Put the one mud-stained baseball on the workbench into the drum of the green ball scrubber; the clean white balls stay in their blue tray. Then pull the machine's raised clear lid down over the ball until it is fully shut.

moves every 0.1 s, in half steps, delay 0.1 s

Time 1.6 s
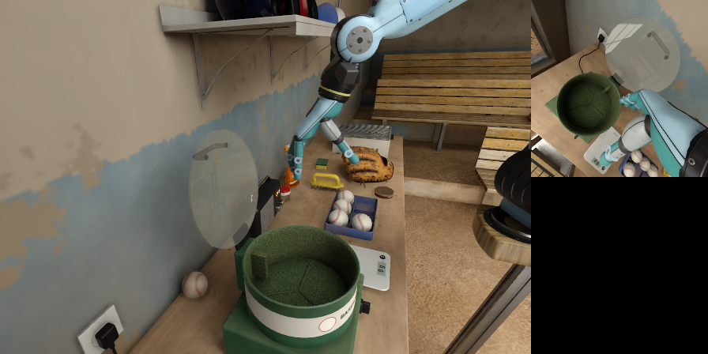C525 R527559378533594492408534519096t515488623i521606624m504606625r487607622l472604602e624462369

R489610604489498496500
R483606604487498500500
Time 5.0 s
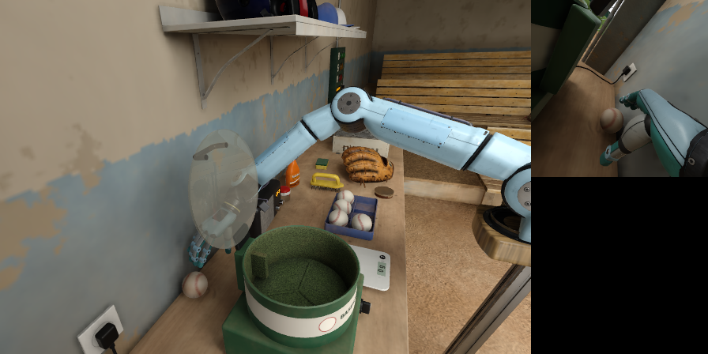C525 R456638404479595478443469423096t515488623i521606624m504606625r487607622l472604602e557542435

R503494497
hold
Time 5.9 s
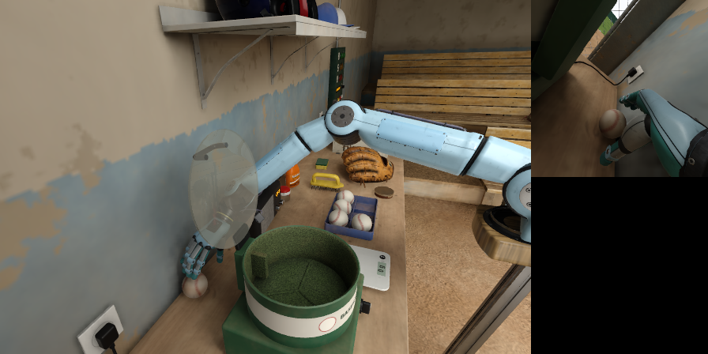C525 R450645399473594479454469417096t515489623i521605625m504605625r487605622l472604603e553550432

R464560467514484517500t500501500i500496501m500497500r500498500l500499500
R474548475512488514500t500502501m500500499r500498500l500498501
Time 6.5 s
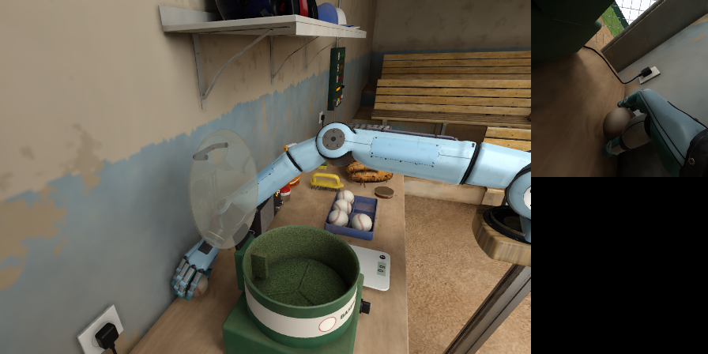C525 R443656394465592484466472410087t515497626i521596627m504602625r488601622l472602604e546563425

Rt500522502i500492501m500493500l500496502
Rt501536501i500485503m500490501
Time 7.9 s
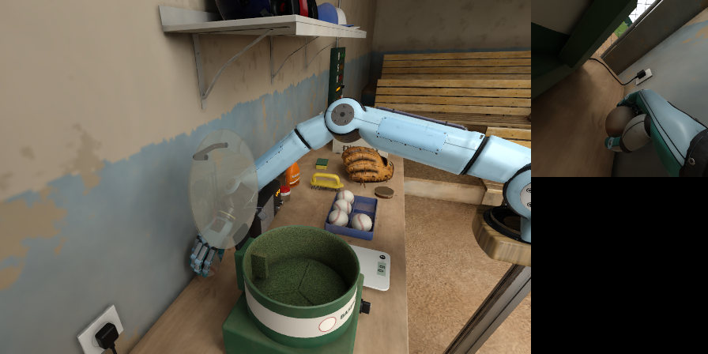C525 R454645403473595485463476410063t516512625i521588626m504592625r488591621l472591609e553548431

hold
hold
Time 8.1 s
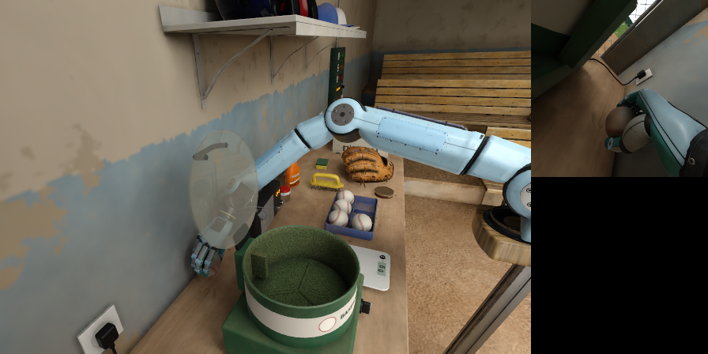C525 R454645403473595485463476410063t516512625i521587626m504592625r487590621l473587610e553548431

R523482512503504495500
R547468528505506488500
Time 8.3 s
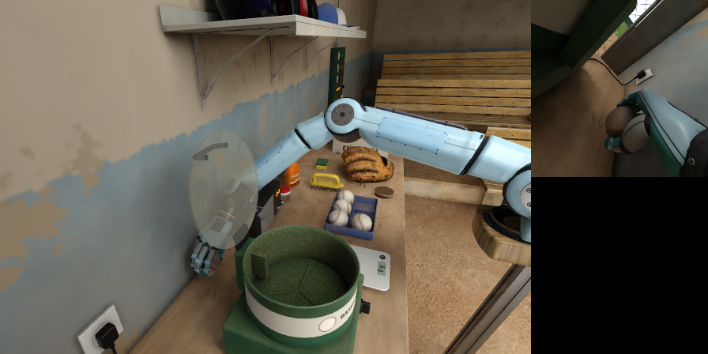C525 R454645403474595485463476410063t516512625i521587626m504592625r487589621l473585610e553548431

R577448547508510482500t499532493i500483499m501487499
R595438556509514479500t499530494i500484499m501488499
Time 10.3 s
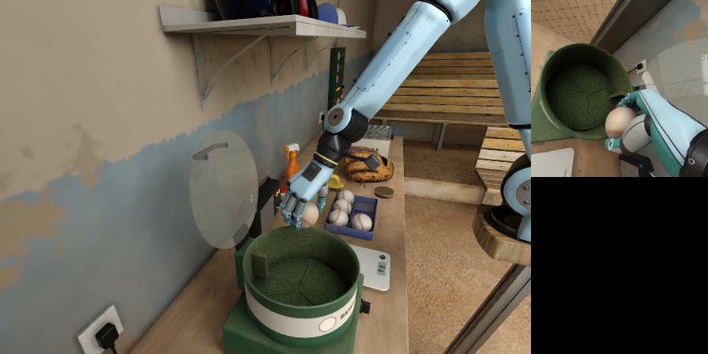C525 R522596387500597523418513444063t515511625i521587626m504592625r488590621l473585610e605469394

R506592393505514496500
R503606411502512493500e387566546
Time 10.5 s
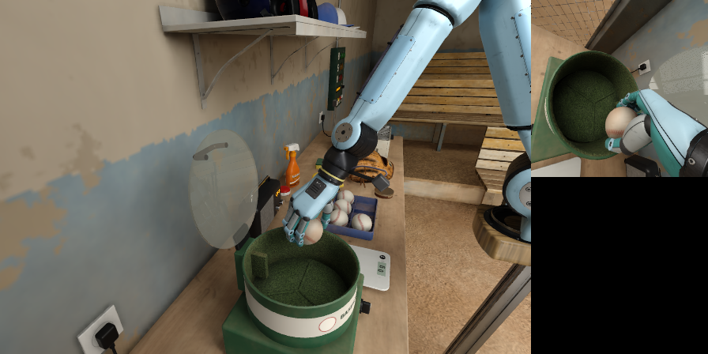C525 R523602377501597525416514448063t515511625i521587626m504592625r488590621l473585610e601470392

R504606434501510492500e386578558
R503598458498510491500t501528495e398578556
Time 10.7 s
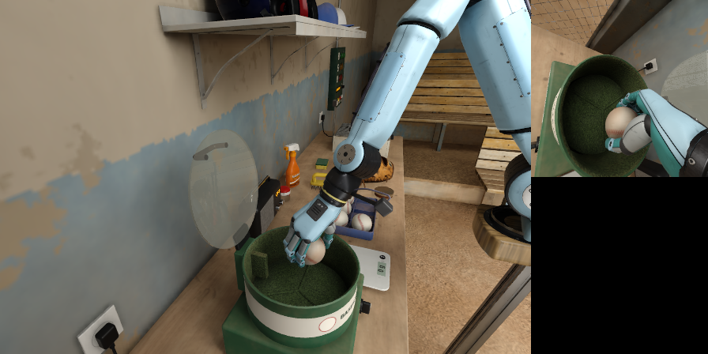C525 R523611370504597525414516451063t515511625i521587626m504592625r488590621l473585610e592474395

R505578475e420566545
R503562485498506494500t501521497i499489499m500491499r500498500e439554534
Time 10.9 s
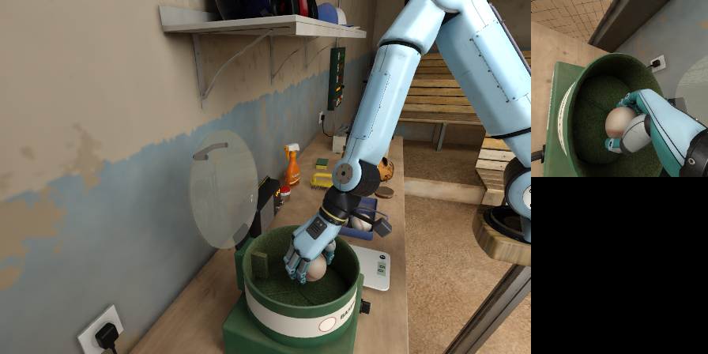C525 R523619367507597525413518454063t515511625i521587626m504592625r488590621l473585610e583481399

R502538493t500507500i500496500m500497500r500499500l500501500e464534520
Rt499500500i500501500m500501500r500501500
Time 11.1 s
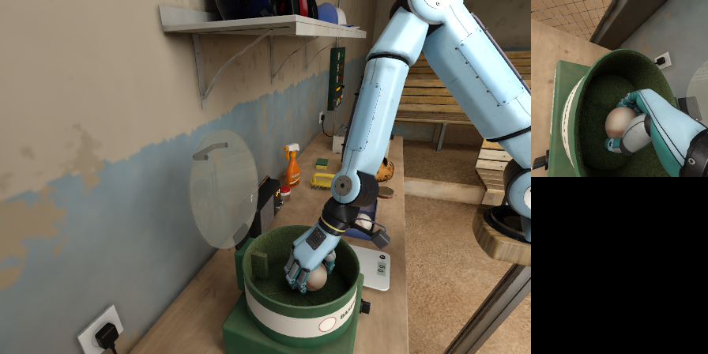C525 R524624366509597524413519455064t515511625i521587626m504591625r488590621l473585610e578486402

R502504499t499500500
Rt499500500i500501500m500501500r500502500l500501500
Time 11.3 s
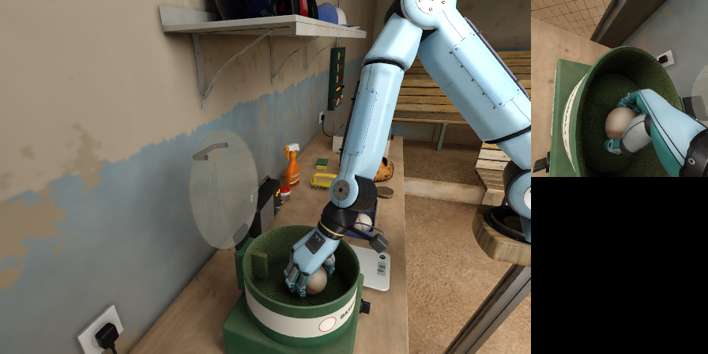C525 R524626366510597524413520455067t515509625i522588626m504593625r488590621l473586610e576488404

Ri500501500m500501500l500501500
Rt500498500i500503500m500503500r500503500l500503499
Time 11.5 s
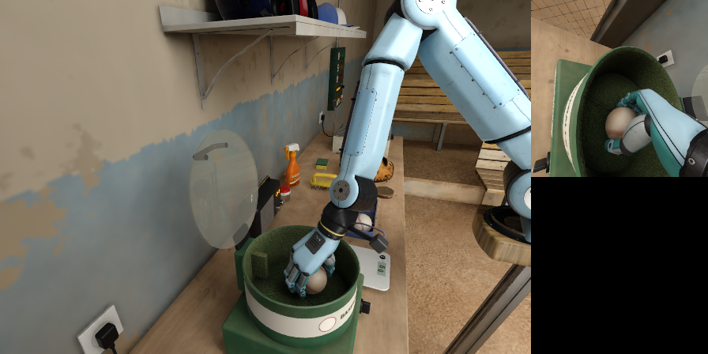C525 R524626366510597524413520455068t515508625i522589626m504593625r488591621l473586610e576488403

Rt501492499i500507500m500506500r500506500l500507497
Rt501490499i500507500l500508497
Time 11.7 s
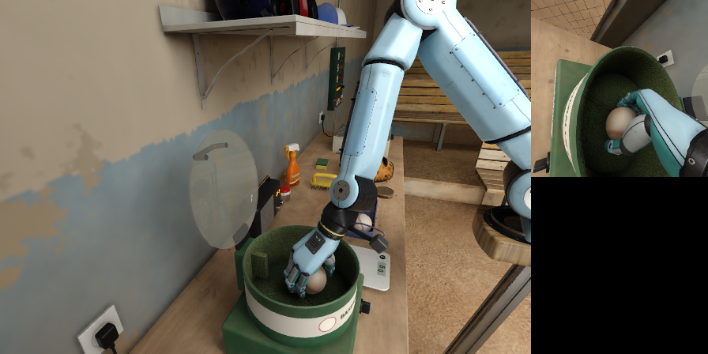C525 R524626366510597524413520455070t514507625i522591626m504595625r488593621l473588610e576488403

Rt500493500m500503500r500502500
Rt500497500i499500499m500499500r500499500l500501500
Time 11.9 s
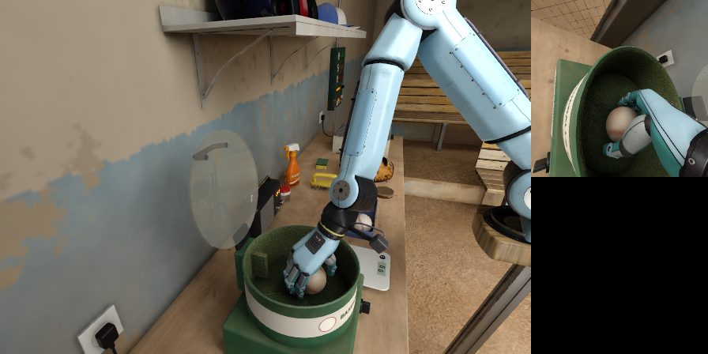C525 R523626366510597524413520455082t515500624i522596626m504599625r488597622l473594607e576488403

Rm500498500r500498500l500501500
Ri500498500m500497500
Rm500497500
Rl500501500
hold
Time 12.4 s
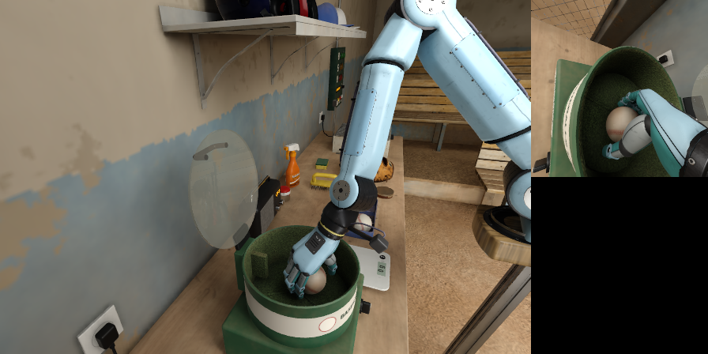C525 R524626366510597524413520455081t515499624i521594626m504595625r488595621l473595607e576488404

Rm500499500
R497486497500502503500t500496500i500504500m500503500r500504500l499504498
R485462492501504507500t500495500i500505500m500504500r500505500l499505498
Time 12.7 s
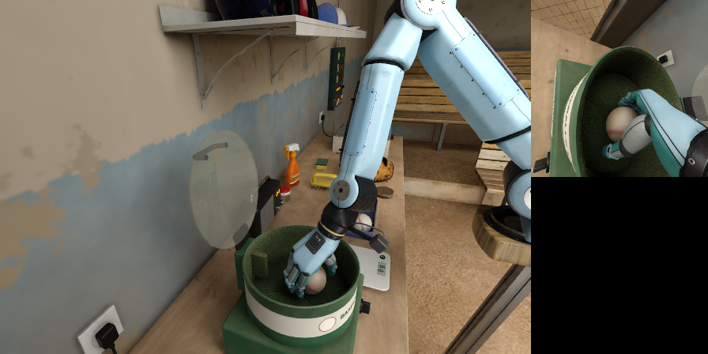C525 R524626366510597524413520455081t515499624i521594626m504595625r488595621l473594607e576488404

R471430485503508513500m500504500
R459400477506512519500
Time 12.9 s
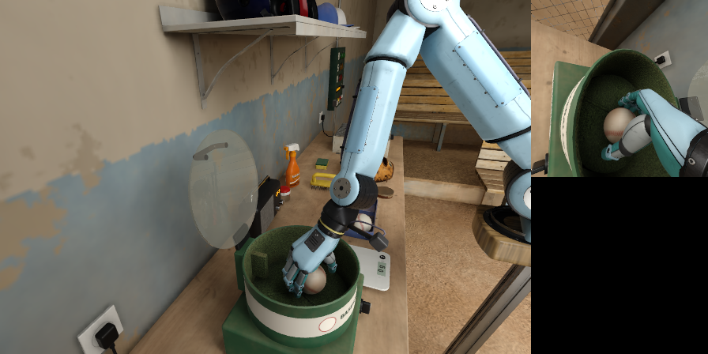C525 R522623365508597524412518456089t515495624i521598626m504598625r488599622l472597606e577487403

R453378472505514525500e574430426
R447366469506516529500e581434425
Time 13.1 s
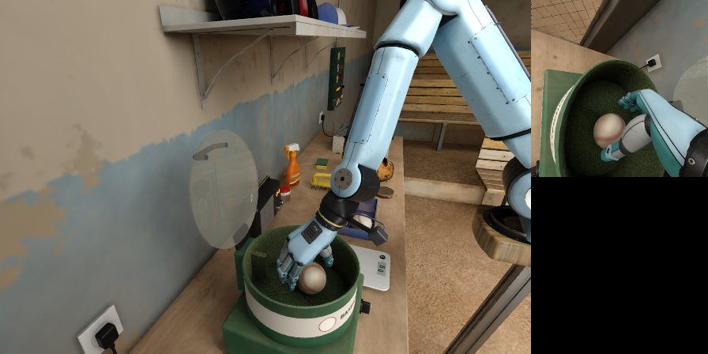C525 R519615364504597525410514459090t515494624i521599626m504599625r488600622l472599605e581482398

R444362469505516530500e582440430
R444360469505516530500e581448428
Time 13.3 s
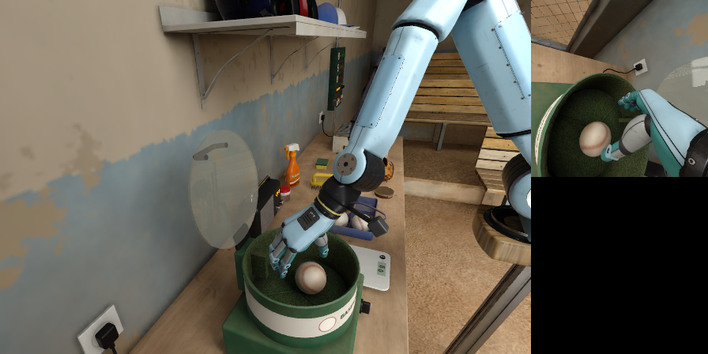C525 R514604361497596527407507464090t515494624i521599626m504599625r488600622l472599605e587476392

R446360470505518530500e578456434
R444360471505518530500
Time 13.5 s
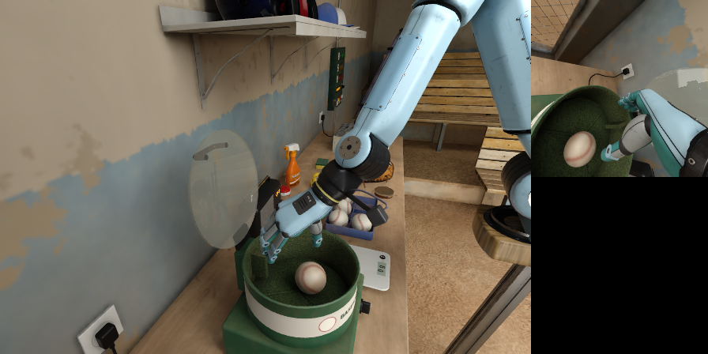C525 R509593359491596528405500468090t515494624i521599626m504599625r488600622l472599605e594472386

R442362476505520530500
R438362480505520527500
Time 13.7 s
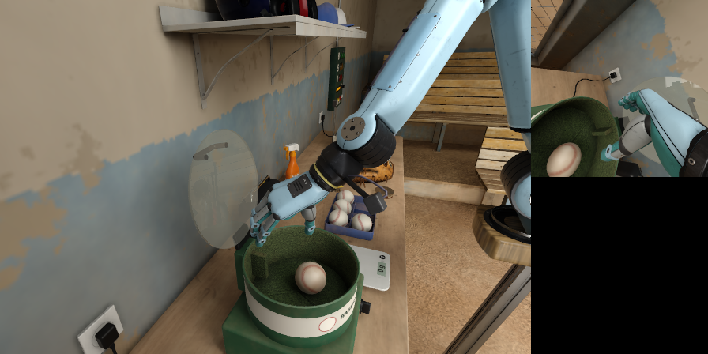C525 R504582357484594530404493473090t515494624i521599626m504599625r488600622l472599605e599469381

R433362486505520527500
R430364492504522526500
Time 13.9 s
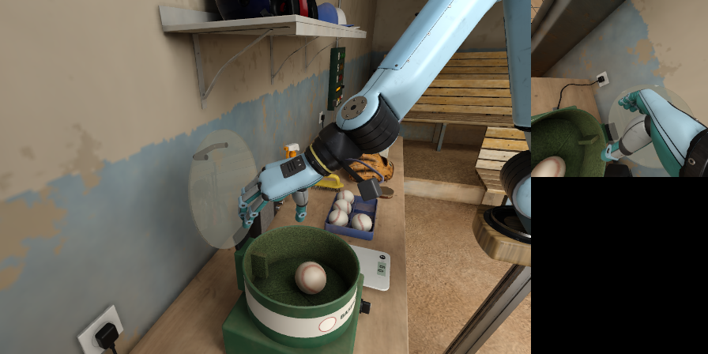C525 R499571355479592532403486478090t515494624i521599626m504599625r488600622l472599605e604467377

R425370501504524526500
R418376512503526521500
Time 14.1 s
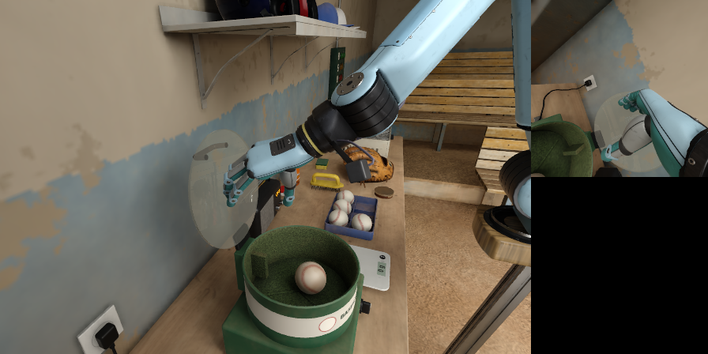C525 R493560355474590535404479484090t515494624i521599626m504599625r488600622l472599605e606466375

R411390529501528517500
R406410547500532513500
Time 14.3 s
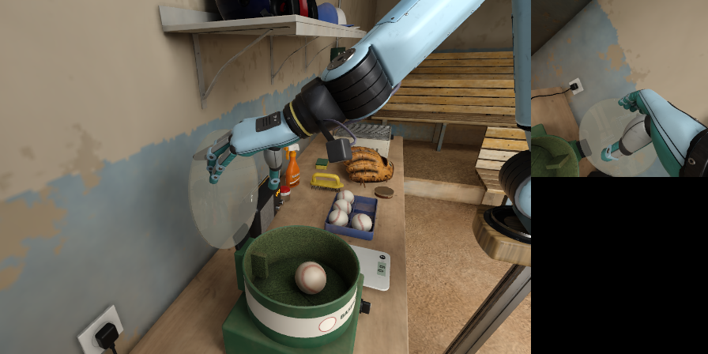C525 R486550356472588537404473491090t515494624i521599626m504599625r488600622l472599605e606466374

R410442564498536504500
R419480580496536498500
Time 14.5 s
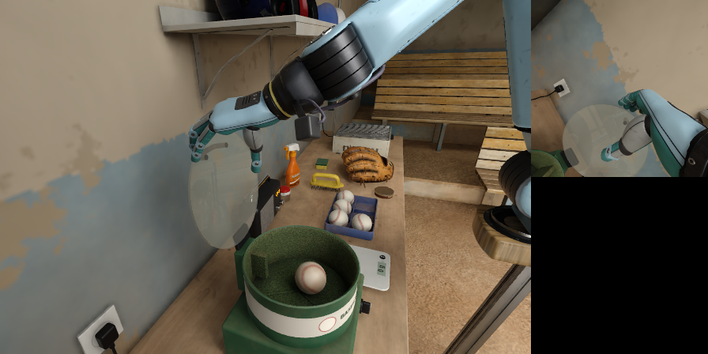C525 R478543360472588540405470499090t515494624i521599626m504599625r488600622l472599605e602467375

R436520589494536490500
R455550589492532488500
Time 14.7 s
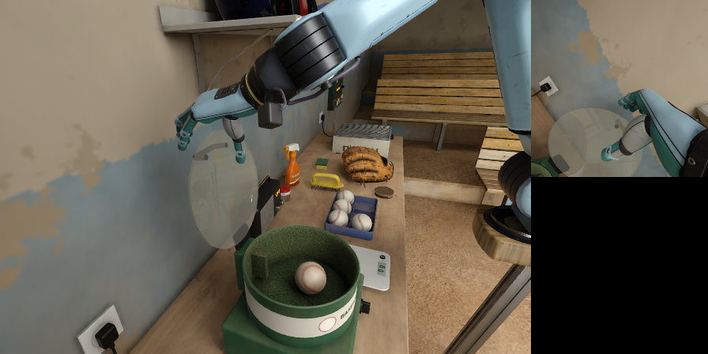C525 R472542366477588541405471509090t515494624i521599626m504599625r488600622l472599605e596470377

R476564576493526485500
R491564560494520487500
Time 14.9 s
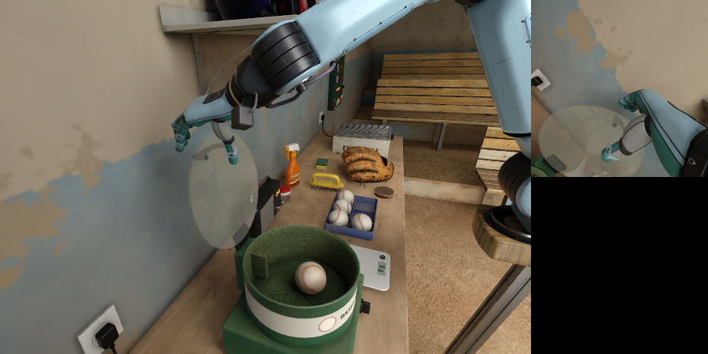C525 R468546374485590541405475519090t515494624i521599626m504599625r488600622l472599605e590473380

R500550543495514491500
R501530523
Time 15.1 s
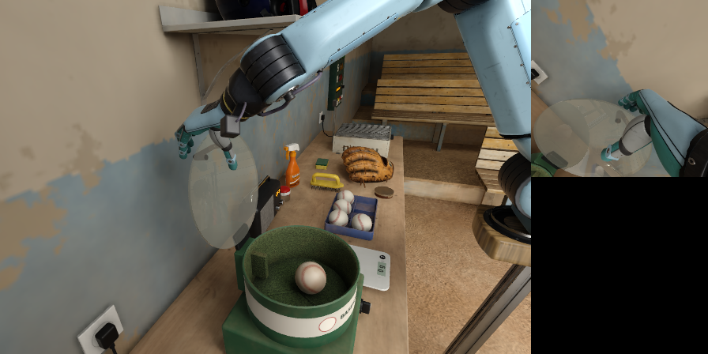C525 R468552378490591540405480524090t515494624i521599626m504599625r488600622l472599605e586475382

R502512509499504498500
hold
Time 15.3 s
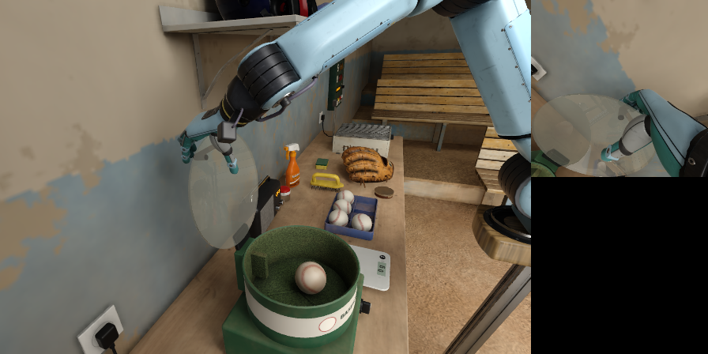C525 R468554380492592539406481527090t515494624i521599626m504599625r488600622l472599605e584476383

hold
hold
R523496490500504500500t500502500i500499500m500499500r500498500l500499500
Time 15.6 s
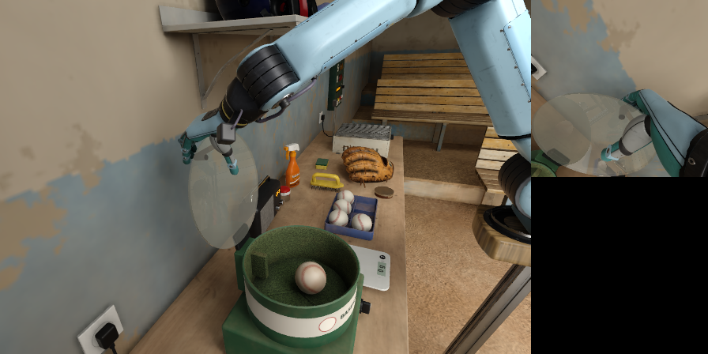C525 R468555381493592539406481527090t515494624i521599626m504599625r488600622l472599605e584476383

R544492481500508500500t500505501i499498500m500498500r500496500l501498501
R574486466501512502500t500517502i499492501m500495500
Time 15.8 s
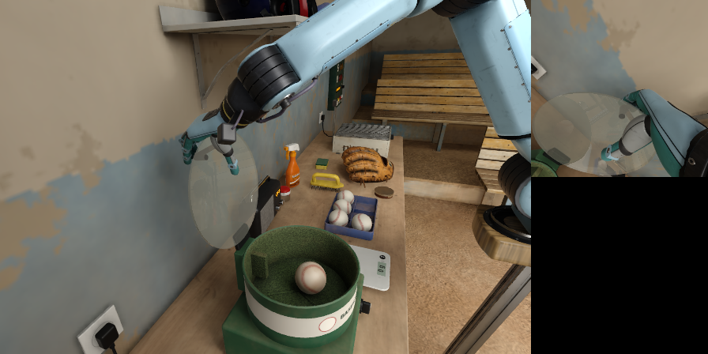C525 R469555380493592539406481528088t515495624i521598626m504599625r488599621l472598605e584476383

R594484456504516505500t500502500i500501500m500497500l500501500
R607486450505520509500i501500500m500499500r500497500l500498501
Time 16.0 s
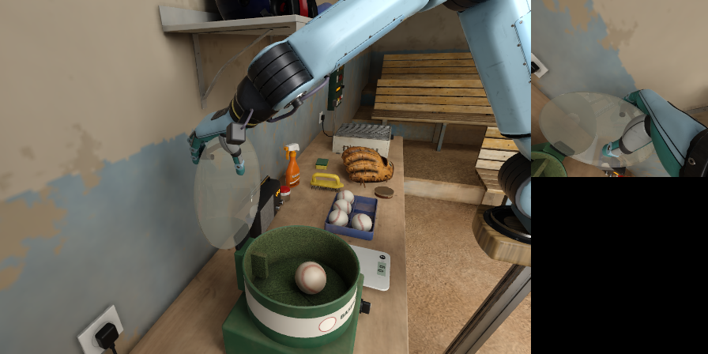C525 R475554377494592539407481531077t515504626i521595626m504596625r488596621l472598606e587474381

R612492446503524513500t500506500i500495500m500497500r500496500l500495502
R614506445502524514500t501520500i499487501m500494500r500499500l500498501
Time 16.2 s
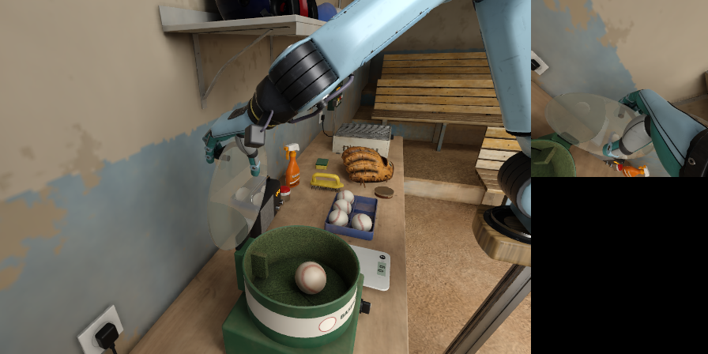C525 R483553373494591541409478536081t515500625i521597626m504595625r488595621l472597606e593471378

R615522447500524516500t501525499i499486501m500492500
R618540447497520515500t500490499i500504499m500502500
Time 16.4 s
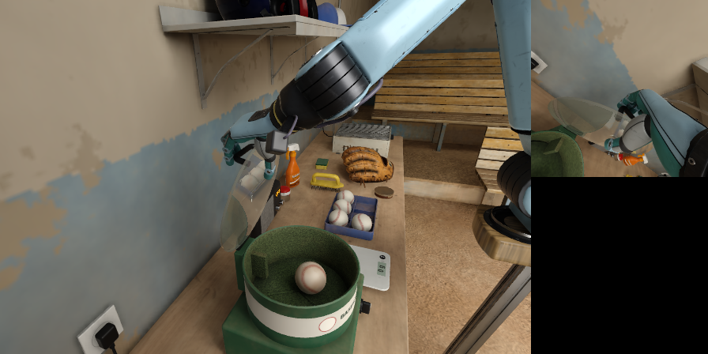C525 R492553369493591542413474542060t516514626i521588627m504591625r488594621l472595607e598469374

R616554448495518515500t499481499
R613568451495516515500
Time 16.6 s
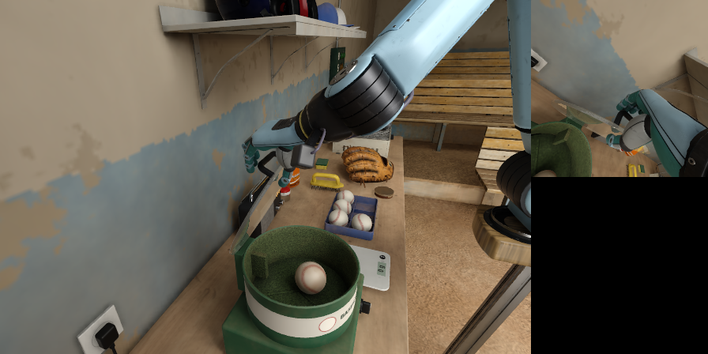C525 R501556365491590542417470547064t515512626i521589626m504591625r488594621l472595607e602467371

R606578454493516514500t500492499
R594586459492514515500t500496499
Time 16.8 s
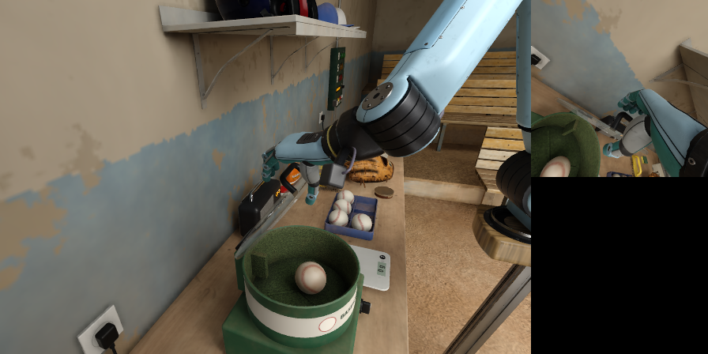C525 R510562361488591541420467551079t515500625i521594625m504594625r488594621l472595607e605466369

R582592464492514515500e458514491
R569596470492512515500
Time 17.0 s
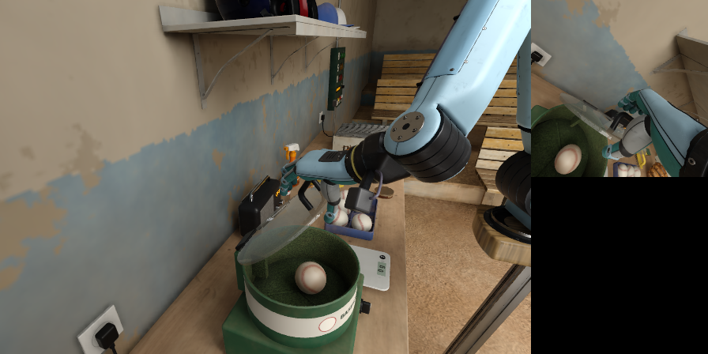C525 R518569357486591539424465555082t515498624i521594625m504594625r488594621l472595607e604466367

R560600475490510513500
R551600480489508515500t500501500
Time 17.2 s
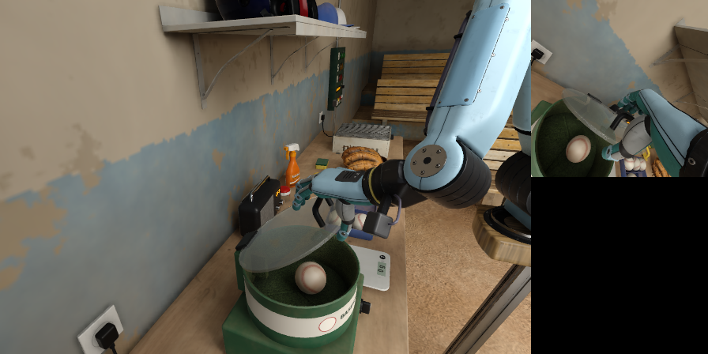C525 R523577355483591538427463558083t515497624i521594625m504594625r488594621l472595607e600468367

R544598484488506513500t500502500
R534586487489504512500t500502501
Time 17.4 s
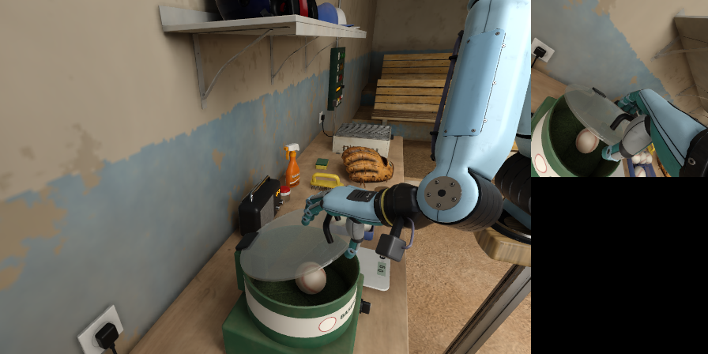C525 R527585353480591535430462561082t515497624i521594625m504594625r488594621l472595607e594470365

R526574488489502509500t500502501
R522562489489502509500t500503501
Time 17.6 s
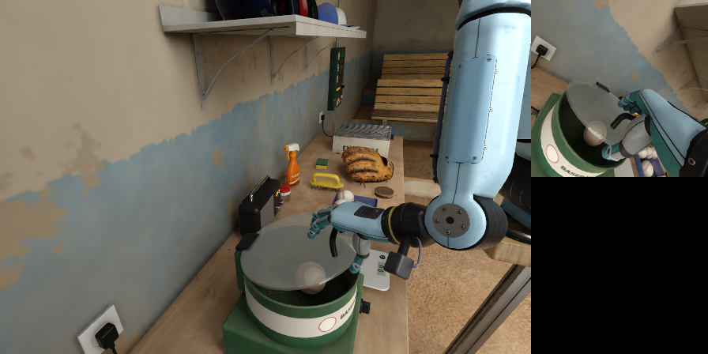C525 R529592352477592533432461562082t515497624i521594625m504594625r488594621l472595607e587474364

R524556488489502509500
R519556489491502508500
